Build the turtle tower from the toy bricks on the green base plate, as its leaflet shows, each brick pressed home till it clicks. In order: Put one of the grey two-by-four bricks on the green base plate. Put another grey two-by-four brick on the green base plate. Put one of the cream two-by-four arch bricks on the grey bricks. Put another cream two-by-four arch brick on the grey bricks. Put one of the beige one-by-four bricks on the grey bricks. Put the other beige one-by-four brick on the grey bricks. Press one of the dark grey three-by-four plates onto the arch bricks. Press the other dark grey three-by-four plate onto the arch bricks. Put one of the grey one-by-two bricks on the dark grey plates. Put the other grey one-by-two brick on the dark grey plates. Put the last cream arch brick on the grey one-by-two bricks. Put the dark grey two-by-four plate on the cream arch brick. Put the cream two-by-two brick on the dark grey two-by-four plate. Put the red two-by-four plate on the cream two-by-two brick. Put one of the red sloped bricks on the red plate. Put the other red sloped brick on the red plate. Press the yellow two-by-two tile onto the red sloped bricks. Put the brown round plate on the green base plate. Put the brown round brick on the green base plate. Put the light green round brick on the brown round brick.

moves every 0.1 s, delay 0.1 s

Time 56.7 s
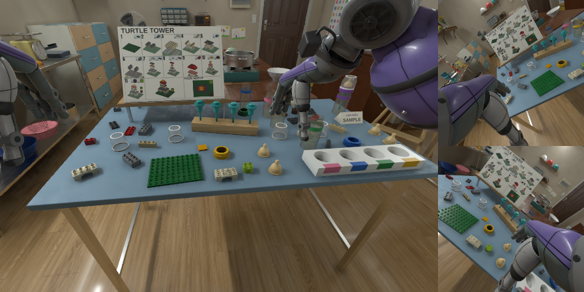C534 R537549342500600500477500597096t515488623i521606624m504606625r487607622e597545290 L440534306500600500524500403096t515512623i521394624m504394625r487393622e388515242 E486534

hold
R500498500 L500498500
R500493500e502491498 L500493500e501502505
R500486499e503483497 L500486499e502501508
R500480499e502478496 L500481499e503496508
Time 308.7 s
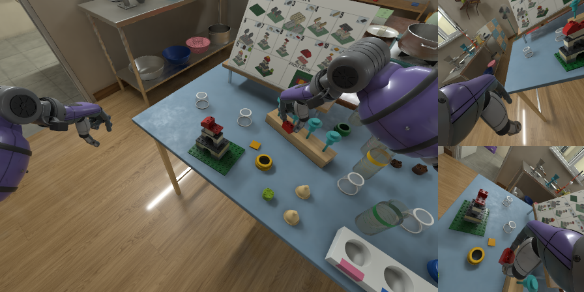C552 R549597341514599493452513587016t515525624i515567625m507545562r490543556e601565269 L416608342501600500473500404027t514482624i515424625m507457574r490459566e399582248 E500552

hold
hold
hold
hold
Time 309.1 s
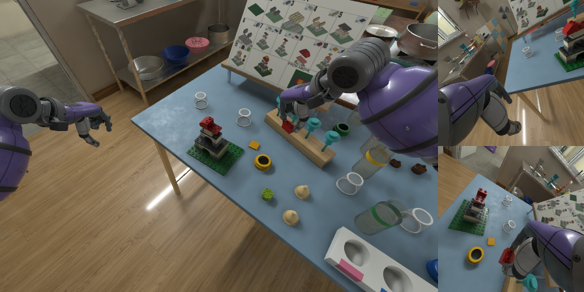C552 R550597342514599493452513587016t515525624i515567625m507545562r490543556e601566269 L416608342501600500473500404027t514482624i515424625m507457574r490459566e399582249 E500552

R487499502500508500500
R473498505500517500500
R461498507501523500500
R458497508501526500500
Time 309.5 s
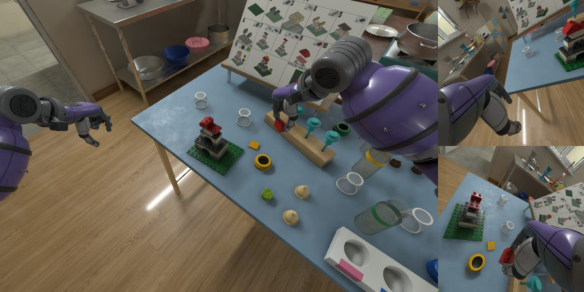C552 R540597343512599490471513595016t515525624i515567625m507545562r490543556e593568275 L416608342500600500473500404027t514482624i515424625m507457574r490459566e399582249 E500552

R455497507501528500500
R454497508501529500500
R454497508501529500500
R454497508501529500500
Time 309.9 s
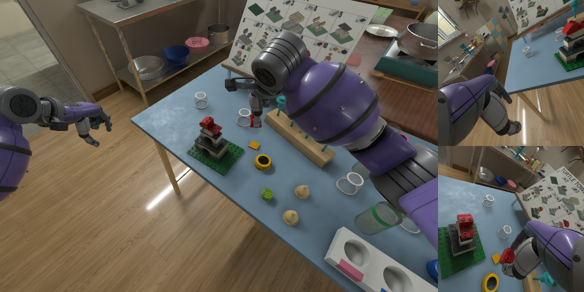C552 R521595347507599487512512599016t515525624i515567625m507545562r490543556e572571286 L416608342500600500473500404027t514482624i515424625m507457574r490459566e399582249 E500552

R454498507501529500500e445490521
R456499506501528499500e451479520
R462502506501524499500e458476516
R469505505501520500500e465479511
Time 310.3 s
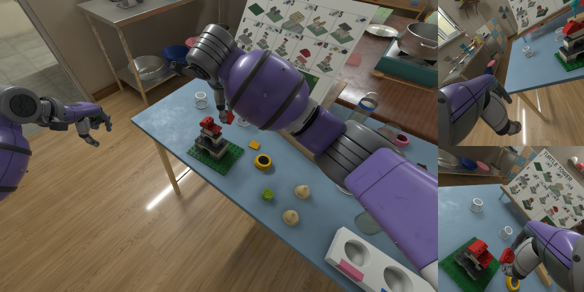C552 R503595349502599487549511586016t515525624i515567625m507545562r490543556e551564294 L416608342500600500473500404027t514482624i515424625m507457574r490459566e399582249 E500552

R483509503501512500500e481488505
R494511502e495496502
R500508500
R501503500
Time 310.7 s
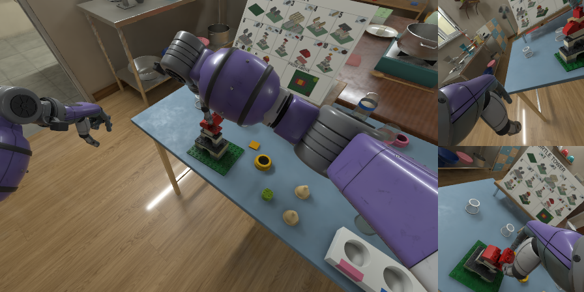C552 R498599350501599487558510580016t515525624i515567625m507545562r490543556e546561295 L416609342501600500473500404027t514482624i515424625m507457574r490459566e399582249 E500552

hold
hold
R500506500t500517496i503481494
R500511500500499500500
